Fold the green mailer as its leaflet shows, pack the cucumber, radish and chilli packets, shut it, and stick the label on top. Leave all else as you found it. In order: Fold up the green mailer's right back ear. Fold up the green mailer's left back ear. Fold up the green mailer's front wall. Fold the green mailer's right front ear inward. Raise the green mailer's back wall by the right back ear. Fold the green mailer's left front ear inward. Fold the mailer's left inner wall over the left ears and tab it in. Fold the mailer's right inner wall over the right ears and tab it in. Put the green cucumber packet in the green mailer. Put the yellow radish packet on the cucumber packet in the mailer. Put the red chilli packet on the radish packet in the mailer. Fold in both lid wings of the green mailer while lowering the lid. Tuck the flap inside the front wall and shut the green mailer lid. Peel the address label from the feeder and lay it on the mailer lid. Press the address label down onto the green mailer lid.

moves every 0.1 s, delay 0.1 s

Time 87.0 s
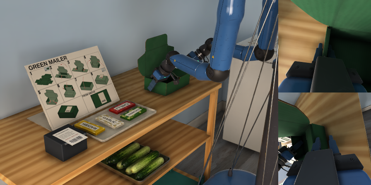C523 R560668729428569500555557561029e657621671 L515677683454584529566510574016e581621597

hold
R499501501
R499500501500500500506
R499497502
R499492503500500500511
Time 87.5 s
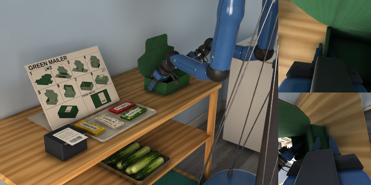C523 R559668729428569500555557561029e657621671 L515677683454584529566510574016e581621597

R499489502
R497488501
R495492498
R492496495500500500504
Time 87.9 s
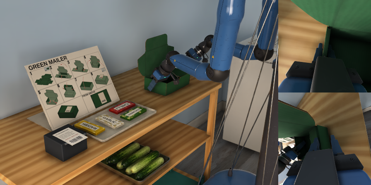C523 R559663729428569500555557561040e656621671 L515677683454584529566510574016e581621597

R489499492501500499500
R487500488503500498500
R486502488505500495500
R488503489507500494500
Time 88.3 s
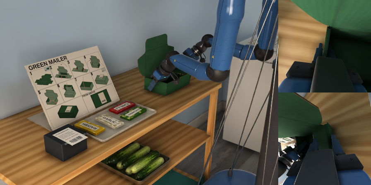C523 R554662724429571503556553563044e656621671 L515677683454584529566510574016e582621597

R492502494505500496500
hold
hold
hold
hold
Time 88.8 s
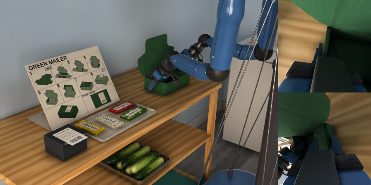C523 R552663722433574507559547566044e656621671 L515677683454584529566510574016e581621597

R497505500508500492500
R495508500517500485500
R494508500519500483500
R495510501518500484500
